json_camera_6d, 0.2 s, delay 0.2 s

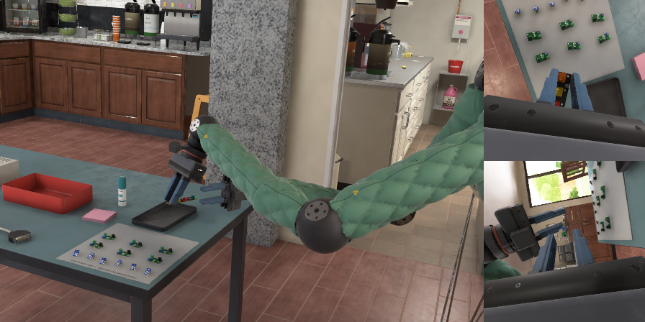R -106 98 1571, -81 11 -58, -10 95 31, 28. L -194 103 1504, -45 89 -1, -61 -29 74, 21. Camera 667, 6 -96 -28
{"right": {"position": [-0.106, 0.098, 1.571], "rotation": [-0.583, -0.309, 0.752, -0.100, 0.945, 0.311], "gripper": 0.028}, "left": {"position": [-0.194, 0.103, 1.504], "rotation": [-0.657, -0.339, -0.673, -0.605, -0.294, 0.740], "gripper": 0.021}}

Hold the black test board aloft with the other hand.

{"right": {"position": [-0.124, 0.101, 1.558], "rotation": [-0.591, -0.303, 0.747, -0.091, 0.946, 0.312], "gripper": 0.028}, "left": {"position": [-0.194, 0.102, 1.504], "rotation": [-0.659, -0.340, -0.671, -0.603, -0.295, 0.741], "gripper": 0.000}}
